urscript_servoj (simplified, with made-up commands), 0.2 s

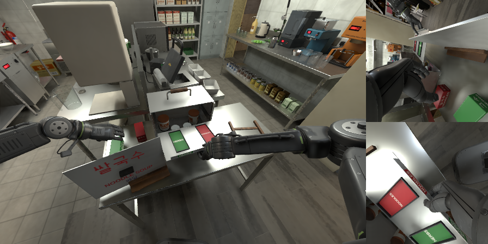R joints 87 38 -113 119 42 -59 -111, 507 -69 168, 83 42 -37, -29 -24 -92, 0, tips 14 49 99, 18 57 104, 3 56 104, -10 56 101, -23 57 91. L joints 91 85 -104 113 106 -36 -75, 478 324 219, 47 10 -87, -17 99 2, 50, tips 12 -8 105, 18 -70 106, 3 -70 106, -11 -70 102, -23 -72 92. Torso joints 757. Base. Camera 136 5 671, 71 4 -70, 5 -100 0
right: servoj([1.5139, 0.6578, -1.9676, 2.0814, 0.7349, -1.0336, -1.9340])
right: rq_move(255)
right: set_thumb([0.014, 0.049, 0.099])
right: set_index([0.018, 0.057, 0.104])
right: set_middle([0.003, 0.056, 0.104])
right: set_ring([-0.010, 0.056, 0.101])
right: set_little([-0.023, 0.057, 0.091])
left: servoj([1.5820, 1.4857, -1.8229, 1.9780, 1.8504, -0.6302, -1.3010])
left: rq_move(98)
left: set_thumb([0.012, -0.008, 0.105])
left: set_index([0.018, -0.070, 0.106])
left: set_middle([0.003, -0.070, 0.106])
left: set_ring([-0.011, -0.070, 0.102])
left: set_little([-0.023, -0.072, 0.092])
set_torso([0.757])
set_base([0.000, 0.000, 0.0000])

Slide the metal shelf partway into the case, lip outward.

right: servoj([1.5165, 0.6652, -1.9854, 2.1000, 0.6870, -1.0360, -1.9552])
right: set_thumb([0.018, 0.068, 0.086])
right: set_index([0.017, 0.034, 0.094])
right: set_middle([0.004, 0.046, 0.100])
right: set_ring([-0.010, 0.051, 0.099])
right: set_little([-0.023, 0.056, 0.091])
left: servoj([1.5819, 1.4867, -1.8230, 1.9791, 1.8501, -0.6299, -1.3011])
left: set_ring([-0.011, -0.071, 0.102])
